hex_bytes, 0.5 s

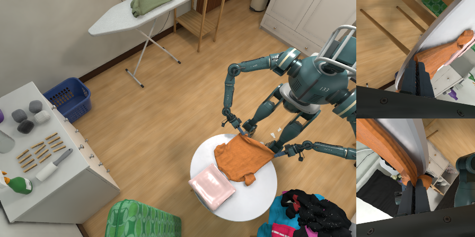R 513 1391 622, 62 43 -66, 18 74 65, 2. L 724 1392 452, -78 61 -15, -45 -71 -54, 3. Base. Camera 2134, 2 88 47, 100 -2 0

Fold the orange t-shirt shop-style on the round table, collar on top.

7F87F57FD800800800FFF7FB8097FA800800800F44800800800
